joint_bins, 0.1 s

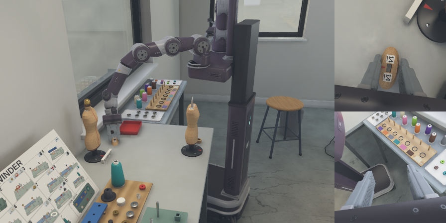R joints 70 -4 67 69 -154 -92 -153, 234 -374 342, 20 73 -65, 96 -28 -2, 60. L joints 46 87 -2 62 -49 41 -57, 334 632 26, -32 38 -86, 78 62 -1, 34. Torso joints 816. Base. Camera -556 1642 756, 45 -79 -41, -88 -48 -3

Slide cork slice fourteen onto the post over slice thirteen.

128 128 128 128 128 128 128 164 132 111 132 145 126 124 128 88 128 128 128 128
